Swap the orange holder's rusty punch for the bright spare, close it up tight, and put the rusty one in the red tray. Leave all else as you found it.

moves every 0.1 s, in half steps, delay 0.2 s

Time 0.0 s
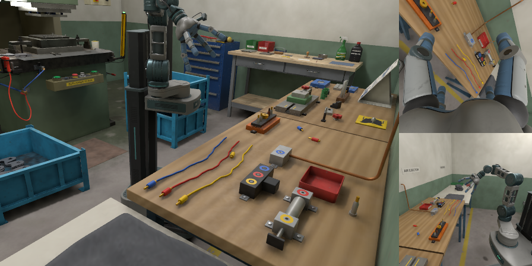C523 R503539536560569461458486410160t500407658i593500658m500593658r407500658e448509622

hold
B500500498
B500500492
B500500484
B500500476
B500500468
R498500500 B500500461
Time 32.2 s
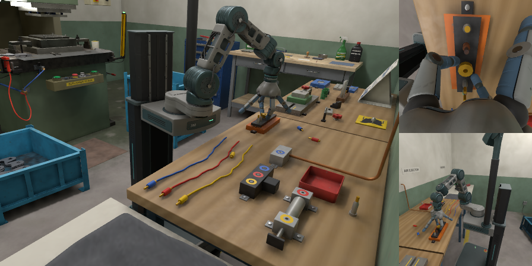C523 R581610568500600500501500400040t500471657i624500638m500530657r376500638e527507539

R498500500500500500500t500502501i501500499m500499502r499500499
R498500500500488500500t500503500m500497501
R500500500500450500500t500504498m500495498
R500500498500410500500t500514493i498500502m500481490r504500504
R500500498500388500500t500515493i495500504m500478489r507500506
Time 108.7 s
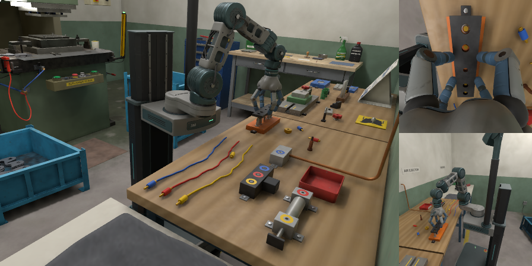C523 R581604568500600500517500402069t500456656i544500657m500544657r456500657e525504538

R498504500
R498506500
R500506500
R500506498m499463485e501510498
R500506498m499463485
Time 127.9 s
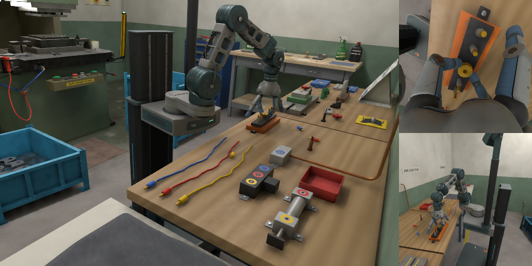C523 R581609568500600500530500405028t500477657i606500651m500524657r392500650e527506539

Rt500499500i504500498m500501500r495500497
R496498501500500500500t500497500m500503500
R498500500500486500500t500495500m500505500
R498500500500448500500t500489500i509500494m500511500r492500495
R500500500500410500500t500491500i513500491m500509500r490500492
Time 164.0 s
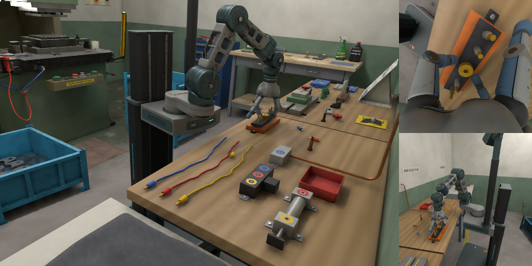C523 R581611568500600500577500436051t500465657i620500642m500535657r378500640e527506540

R500500500500386500500t500504500m500495500
R500500500500384500500t500503499m500495498
R500500500500392500500t500510496i498500502m500485494r503500502
R500500500500434500500t500504500i500500499m500496500r500500499
Rr499500499
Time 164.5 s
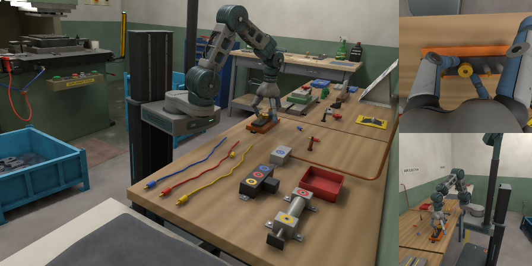C523 R581611568500600501595500532035t500472656i623500639m500526656r377500639e527506539

R500500500498500500500t500496502
R500498500498512500500t500511495i499500501m500482492r501500502
R500500500500550500500t500524487i495500504m500465478r506500506e497508497
R498500499500592500500t500528483i493500506m500459470
R498498499500612500500i493500506m500461471r507500506
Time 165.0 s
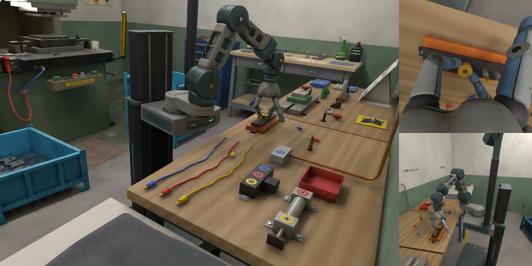C523 R581611568500600500596500528026t500477655i622500640m500522655r378500640e527507539

R498498500500616500500t500525486i493500505r507500506
R498498499500616500500i493500505r508500506
R498498499500610500500i493500505
R498498500500588500500i493500505m500460471
R498498500500562500500i493500505r503500502
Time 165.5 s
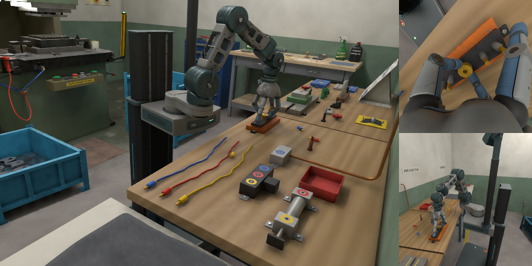C523 R581611568500600500574500433025t500478655i612500648m500522655r388500648e527507539

R498498500502548500500i494500504r504500502
R498498500502546500500i497500501
R498498500500546500500i501500499r504500502
R498498500500546502500i500500499r506500503
R498498500500544500500i496500502r507500504
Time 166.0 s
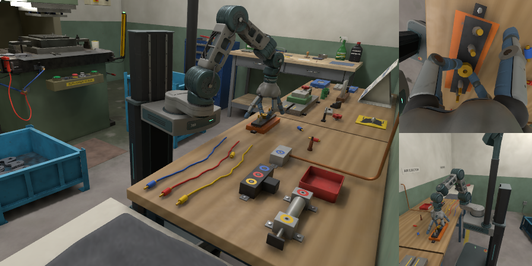C523 R581611568501600500533500406025t500478655i605500653m500521655r393500651e527506539

R496498501500544500500
R496498501500546500500i494500503r505500502
R498498500500542500500
R498498500500526500500
R498498500500510500500
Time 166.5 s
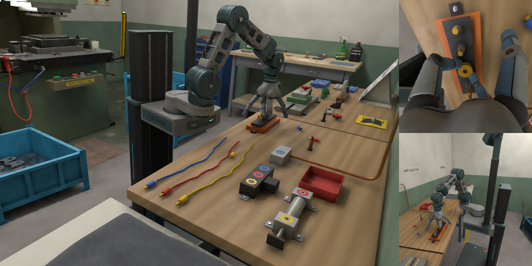C523 R581611568500600500493500400025t500478655i600500655m500521655r402500655e528506540

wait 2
Rt500513494m500478488
Rt500499500m500499500
Rt500498500m500502500
Rt500496500m500504500
Rt500492501i507500496m500510500r492500496
Rt500490502i515500491m500512501r486500492
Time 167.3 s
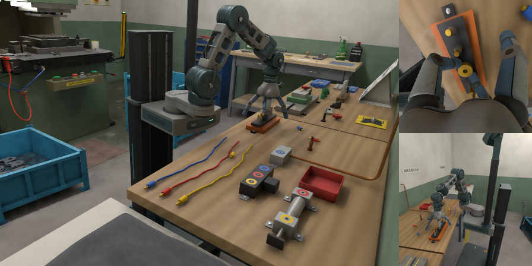C523 R581611568500600499489500401030t500475655i599500655m500524656r402500655e527506540

Rt500493502i515500491m500509501r481500488
Ri514500491m500504501r483500489
Rt500499501i511500492r487500491
Rt500499500i510500492r492500494
R500500500500484500500r496500496
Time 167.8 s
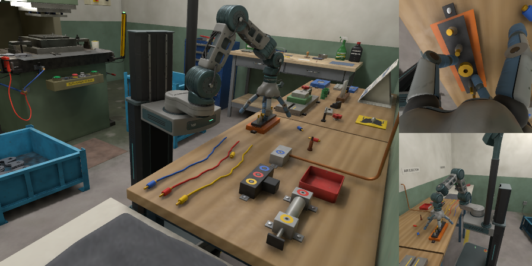C523 R581611568500600500489500401051t500466657i615500645m500535657r382500643e527506540

R500500500500454500500
R500500500500430500500t500505500i502500498m500495500
R500498500500422500500t500504500r499500499
R500498500500420500500t500504500m500495500
R500500500500420500500t500503499i500500501m500495498
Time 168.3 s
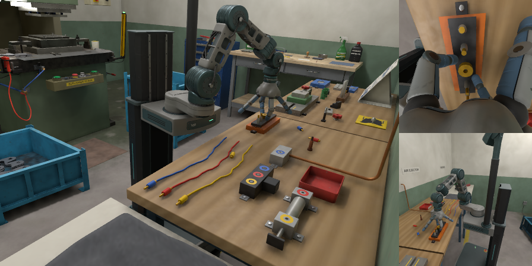C523 R581611568500600500525500403047t500467657i623500639m500533657r377500639e527506540

R500500500500438500500t500509497i495500504m500486495r503500502
R500500500500470502500t500502499i500500501m500495498r501500500
Rt500506498i496500503m500491497r503500503
R498500500500500500500t500496502i503500497m500507503r498500498
Ri502500498m500508503
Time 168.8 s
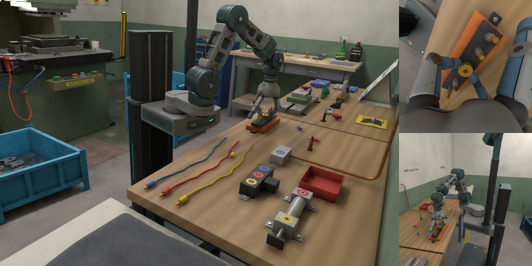C523 R581611568500600500568500427031t500474655i622500640m500524655r378500640e528506540

Rm500509503
Rt500503501m500498501
R502500500500502500500m500495500
R500500500500504500500t500505500m500494499
R500500500500506500500t500504500m500494500
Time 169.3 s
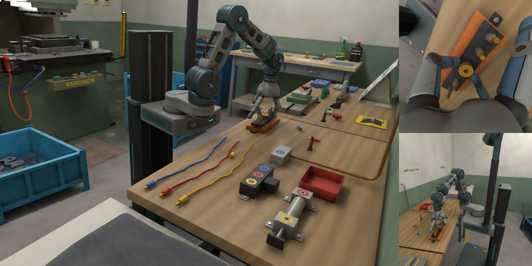C523 R581611568500600500568500427038t500473658i624500638m500529658r376500638e527506539

R500500500500508500500t500507497i498500502m500489496r501500501
R500500500500522500500t500514493i495500504m500479489r504500504
R500500500500536500500t500517491i493500506m500474485r507500506
R500498500500544500500t500514493i493500505m500478488r507500506
R500498500500546500500t500514493i493500505m500477488r507500506
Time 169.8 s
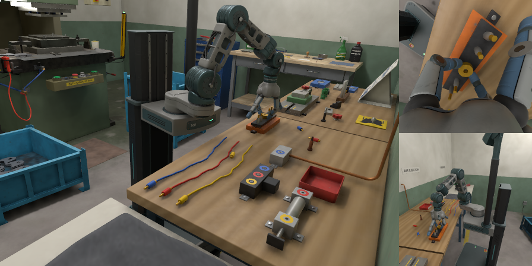C523 R581611568500600500558500419026t500478657i621500641m500523657r378500640e528506540

R500498500500546500500t500515493i493500505r507500505
R500498500500546500500i493500505r507500505
R500498500500548500500i493500505r506500504e495506495
R500498500500548500500i493500504r507500505
R500498500500546500500t500514493i493500504r507500504
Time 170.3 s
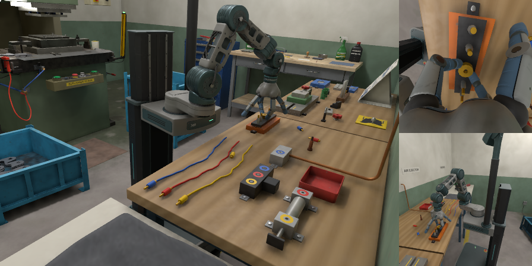C523 R581611568500600500521500402026t500478656i611500648m500523657r389500648e528506540

R500498500500544500500i492500504r504500503
R500498500500530500500
R500500500500484500500i495500503r501500500
Ri496500502r498500498
hold
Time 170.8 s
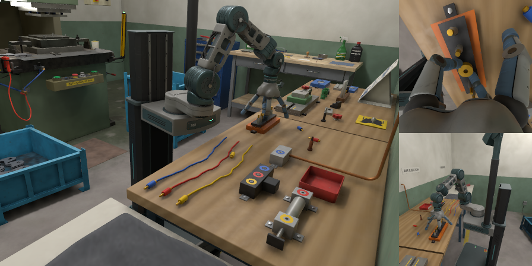C523 R581611568500600500490500400026t500478657i601500654m500523657r395500653e528507540

Rr503500501
Rr506500503
R500500500500504500500t500517492m500473485r507500504
R500500500500508500500t500517491m500472484r506500503
R500500500500510500500
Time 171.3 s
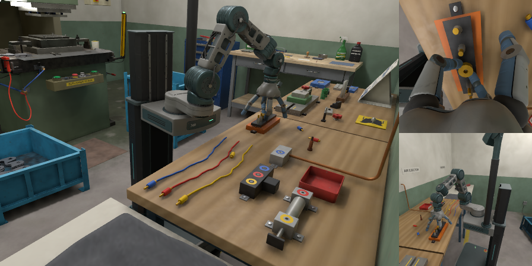C523 R581611568500600500500500400026t500478656i597500655m500523657r398500653e528507540

R500500500500512500500
R500500500500514500500
R500500500500514500500t500518491m500471483
R500500500500510500500
hold
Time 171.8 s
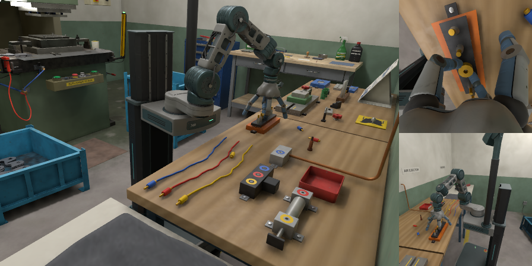C523 R581611568500600500491500400026t500478656i597500655m500523657r402500656e528507540

R500500500500498500500
hold
hold
hold
hold
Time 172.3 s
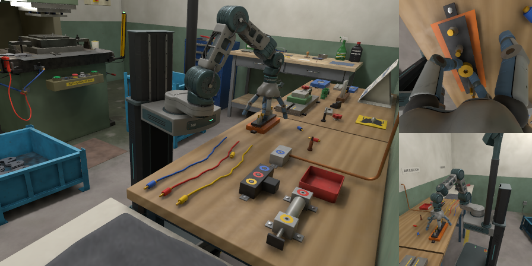C523 R581611568500600499491499400026t500479656i597500655m500523657r402500656e528507540

R500498500t500510496m500483492
Rt500501500m500498500
R500496500t500498500m500502500
R500492500t500496500m500504500
R500480498t500491499i506500497m500509499r494500497
R501464498t500489500i516500491m500510499r485500492
R501446498t500492501i516500491m500507500r485500491
R500438500i518500488r483500488
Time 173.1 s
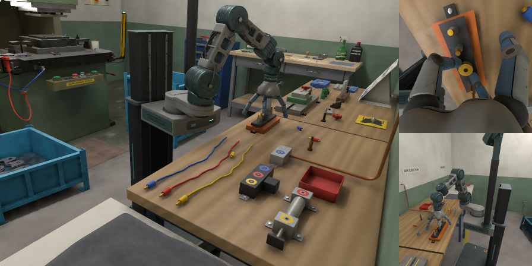C523 R581608568500600499490499401040t500471656i600500654m500530657r400500655e526506539

R500444500i513500490r488500491
R500460500i510500492r490500492
R500480500r494500495
Rr496500497
hold
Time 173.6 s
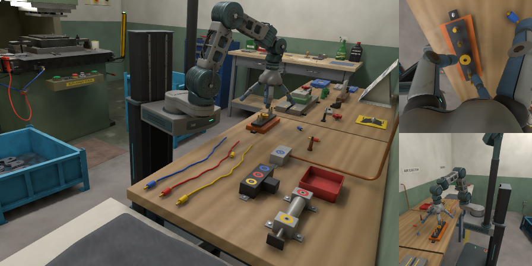C523 R581595567500600500490500401051t500465658i622500640m500535657r379500641e522503537

hold
Rt500497501i499500501m500503501r501500501
Rt500483505i492500507m500517505r508500507
Rt500465505i481500514m500538505r519500514
Rt500453500i474500516m500550500r526500516
Rt500459495i477500513m500543496r523500513
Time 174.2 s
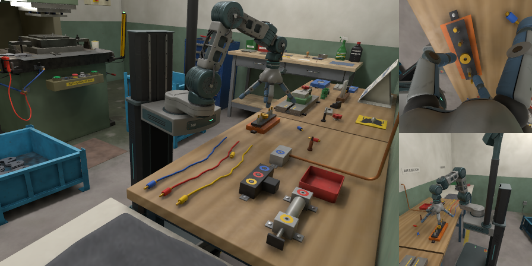C523 R581595568500600499490499401083t500448663i617500645m500550662r383500644e522504537

hold
hold
Rt500497499
Rm500502499
R501500498t500511500i487500500m500489499r513500500
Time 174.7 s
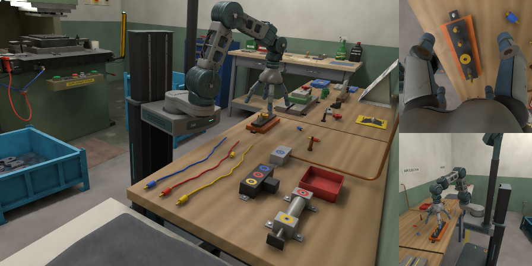C523 R581595568500600499490499401160t500407658i594500657m500593658r406500657e522504537

R504498493
R507494486t500511500i489500500m500490500r511500500
R510492481t500510499i489500499m500490499r511500499
R512492474t500511500i489500500m500489500r511500500
R515492469t500511500i489500500m500489500r511500500
R518490464t500511500i488500500m500489500r512500500
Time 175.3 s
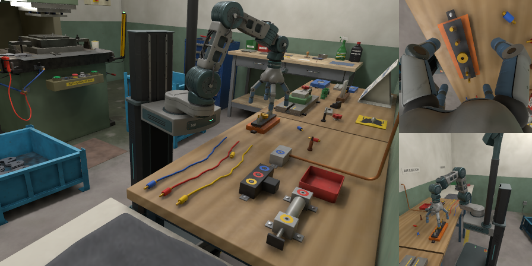C523 R583594565500600500490500401136t500423658i577500658m500578658r422500658e522504535

R521488460500500498500t500511500i488500500m500489500r512500500
R520490456497498497500t500511500i489500500m500489500r511500500
R519492454495496495500t500511500i488500500m500489500r512500500
R519494452494494491500t500512500i488500500m500489500r512500500
R519496452493494489500t500512500i488500500m500488500r512500500
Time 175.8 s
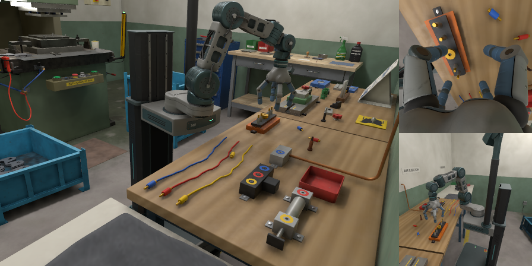C523 R588591554501600499491499400102t500441658i561500658m500562658r439500658e522504533

R515500453491494488500t500512500i488500500m500488500r512500500
R514502457491492488500t500513500i488500500m500488500r512500500
R511504462489490488500t500513500i487500500m500487500r513500500
R509506463488492487500t500513500i487500500m500487500r513500500
R508508467490492486500t500513500i487500500m500487500r513500500
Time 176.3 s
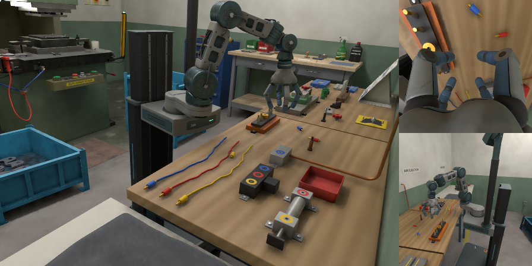C523 R592591542511599492497492400066t500460658i543500658m500545658r457500658e519503531

R507508469490492486500t500506500i487500500m500487500r513500500
R505508470490490486500t500505500i494500500m500494500r506500500
R506508474490490486500i495500500m500494500r505500500
R506510474491492488500t500505498i496500498m500496498r504500498
R504510474491492488500t500501500i498500500m500496500r502500500
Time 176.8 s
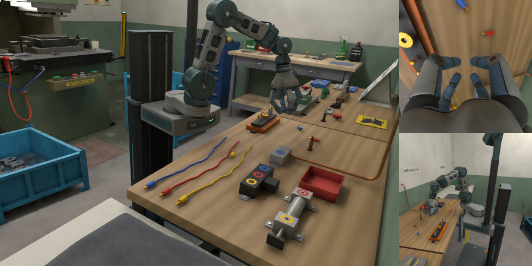C523 R595593533524596485503483401036t500474658i527500658m500529658r473500658e515502529

R504510474491492488500i499500500m500498500r501500500
R502510477490490486500
R504510476490490486500
R504510474490492486500
R504510476491492488500
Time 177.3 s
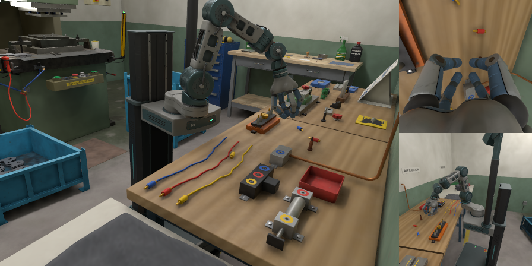C523 R596596527536591479509474404031t500475658i525500658m500525658r475500658e511502528

R504510476491492488500
R504510474491492488500
R502510475490490486500
R502512475490490486500
R504512476491492488500
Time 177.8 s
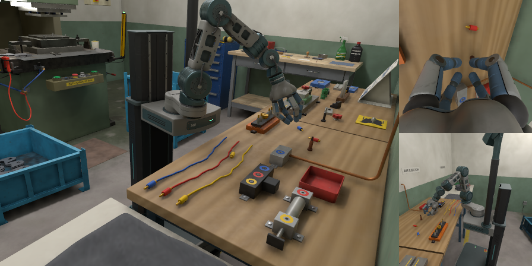C523 R597598520547584474513465407031t500475658i525500658m500525658r475500658e509502527

R504510476491492488500
R503508479491492488500
R501508481493494489500
R502506483494494491500
R503506487494494493500
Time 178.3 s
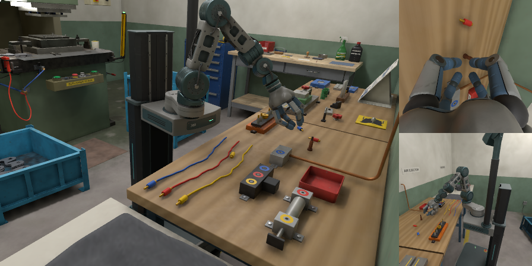C523 R599601514559576472515455412031t500475658i525500658m500525658r475500658e509503526

R501506487495496495500
R499504490497498495500
R500502492499498496500
R501502496500498498500
hold
